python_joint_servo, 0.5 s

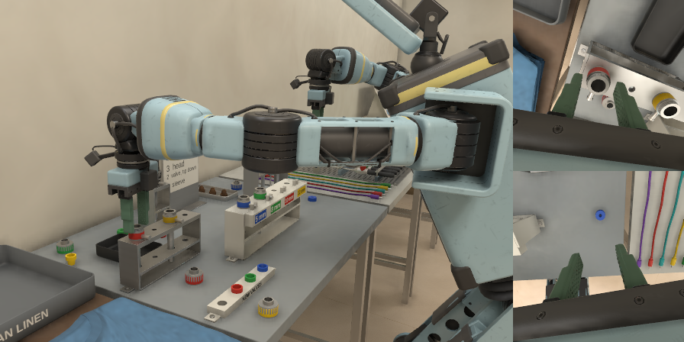R joints 135 64 -90 118 -75 100 -125, 423 -310 244, 0 0 -100, 0 -100 0, 44. L joints 119 39 -92 55 91 -90 16, 643 383 138, 0 0 -100, -1 -100 0, 42. Torso joints 405. Base. Camera 107 1190 501, 31 -91 -26, -94 -33 2
right.servo_j([2.351, 1.124, -1.575, 2.057, -1.315, 1.752, -2.185])
right.gripper.move(0.044)
left.servo_j([2.069, 0.685, -1.602, 0.968, 1.595, -1.577, 0.275])
left.gripper.move(0.042)
torso.move(0.405)
base.move(0.000, 0.000, 0.000)

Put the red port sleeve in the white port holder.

left.servo_j([2.038, 0.685, -1.599, 0.968, 1.584, -1.549, 0.276])
